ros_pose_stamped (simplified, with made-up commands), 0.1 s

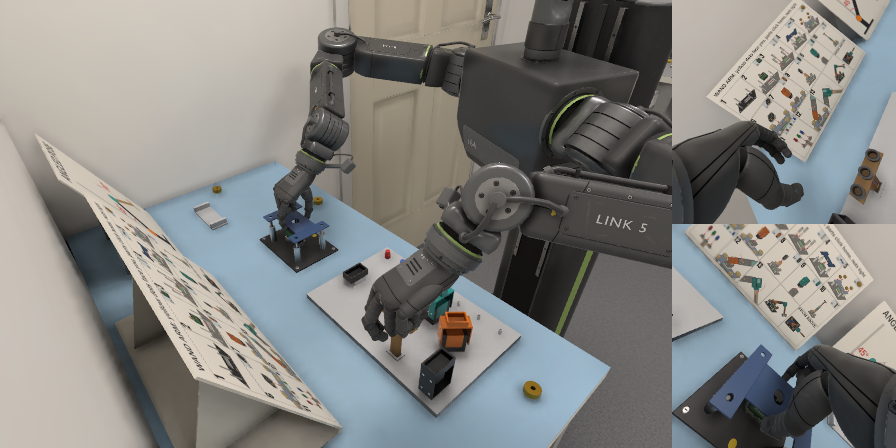R 528 -68 60, 4 -6 -100, 92 39 1, 32, tips 12 7 105, 12 66 105, 5 37 57, -8 35 51, -18 33 46. L 474 338 153, 0 0 -100, -100 1 0, 33, tips 13 -16 104, 20 -62 105, 6 -62 106, -8 -34 55, -18 -33 50. Base. Camera 634 656 557, -21 -79 -57, -96 29 -4
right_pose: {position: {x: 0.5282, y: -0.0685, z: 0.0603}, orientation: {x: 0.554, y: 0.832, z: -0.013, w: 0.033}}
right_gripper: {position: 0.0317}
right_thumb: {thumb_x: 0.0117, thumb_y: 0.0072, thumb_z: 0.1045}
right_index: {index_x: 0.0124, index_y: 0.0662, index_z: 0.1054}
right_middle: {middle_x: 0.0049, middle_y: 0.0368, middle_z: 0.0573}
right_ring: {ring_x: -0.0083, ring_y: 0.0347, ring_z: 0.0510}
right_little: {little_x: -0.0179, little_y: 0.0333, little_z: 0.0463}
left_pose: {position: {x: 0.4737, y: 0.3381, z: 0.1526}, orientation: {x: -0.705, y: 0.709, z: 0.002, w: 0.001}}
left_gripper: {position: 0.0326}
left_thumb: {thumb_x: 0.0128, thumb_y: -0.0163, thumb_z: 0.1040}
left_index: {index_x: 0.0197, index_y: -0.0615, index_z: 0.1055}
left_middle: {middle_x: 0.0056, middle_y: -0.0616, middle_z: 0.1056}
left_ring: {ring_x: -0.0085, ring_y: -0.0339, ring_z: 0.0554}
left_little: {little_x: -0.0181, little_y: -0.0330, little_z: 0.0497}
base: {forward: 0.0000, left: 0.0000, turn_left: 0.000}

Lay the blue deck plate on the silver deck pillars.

right_pose: {position: {x: 0.5282, y: -0.0688, z: 0.0467}, orientation: {x: 0.554, y: 0.832, z: -0.014, w: 0.035}}
right_gripper: {position: 0.0173}
right_thumb: {thumb_x: 0.0116, thumb_y: 0.0122, thumb_z: 0.1045}
right_index: {index_x: 0.0129, index_y: 0.0616, index_z: 0.1051}
right_ring: {ring_x: -0.0084, ring_y: 0.0348, ring_z: 0.0508}
right_little: {little_x: -0.0177, little_y: 0.0333, little_z: 0.0462}
left_pose: {position: {x: 0.4736, y: 0.3378, z: 0.1528}, orientation: {x: -0.705, y: 0.709, z: 0.002, w: 0.001}}
left_thumb: {thumb_x: 0.0129, thumb_y: -0.0163, thumb_z: 0.1041}
left_index: {index_x: 0.0195, index_y: -0.0616, index_z: 0.1056}
left_ring: {ring_x: -0.0085, ring_y: -0.0339, ring_z: 0.0557}
left_little: {little_x: -0.0175, little_y: -0.0331, little_z: 0.0490}
base: {forward: 0.0001, left: 0.0000, turn_left: 0.000}
